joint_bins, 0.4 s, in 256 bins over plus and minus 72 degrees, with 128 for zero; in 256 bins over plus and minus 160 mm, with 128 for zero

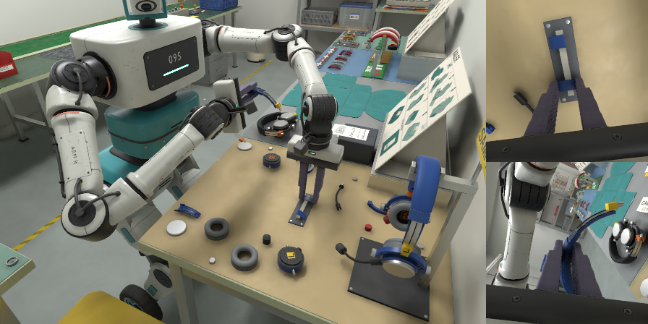R joints 46 34 -55 124 -76 35 -140, 317 118 251, -11 99 -6, 21 -4 -98, 15. L joints 96 6 -111 63 -75 75 -33, 547 28 23, 0 0 -100, -100 -5 0, 27. Torso joints 287. Base. Camera 746 -636 592, -43 71 -56, 86 52 -1

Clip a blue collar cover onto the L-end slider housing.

128 128 128 128 128 128 128 0 134 133 131 136 130 133 125 0 128 128 128 128
